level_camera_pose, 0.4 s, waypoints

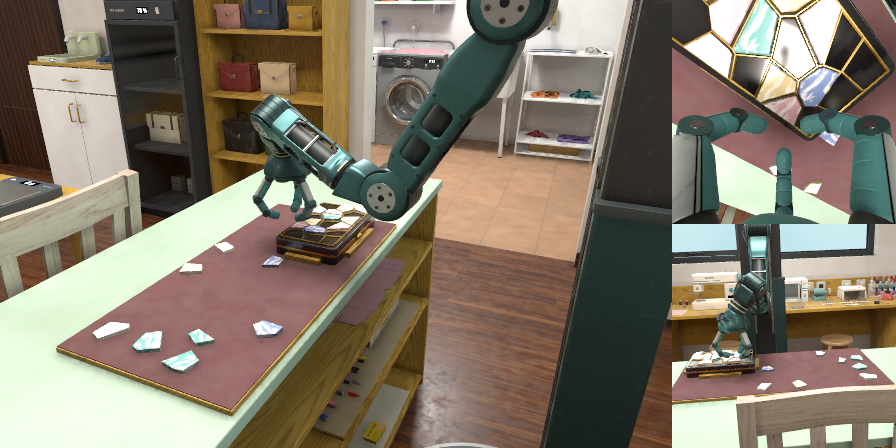R -100 430 1034, 0 100 1, -26 1 -97, 42, tips 0 -30 137, 25 14 137, -25 15 137. Base. Camera 506, 0 40 92, 100 0 0
R475608509500600501474501403042t500500500i500500500m500500500 B500500500

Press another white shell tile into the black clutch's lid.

R442615502499600500465500406042
